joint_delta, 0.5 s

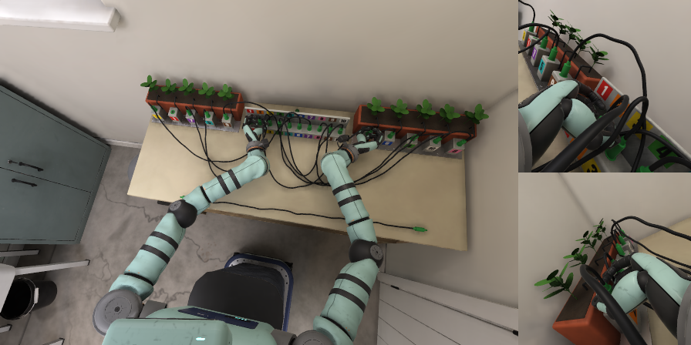R joints 62 39 -46 62 138 87 -31, 751 -364 93, 97 -12 -21, -13 -99 -5, 0, tips 16 31 89, 18 45 91, 5 36 57. L joints 72 11 -56 52 136 78 -30, 750 26 76, 90 -36 -24, -37 -93 1, 12, tips 14 -21 91, 15 -56 91, 6 -37 62. Torso joints 215. Base. Camera 311 -139 940, 25 15 -96, 18 -98 -10

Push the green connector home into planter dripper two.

R502468501427497446542500t501511494i501489493m500500496 L512481506448507466519498t501497500i500499500m500500500 B500500500
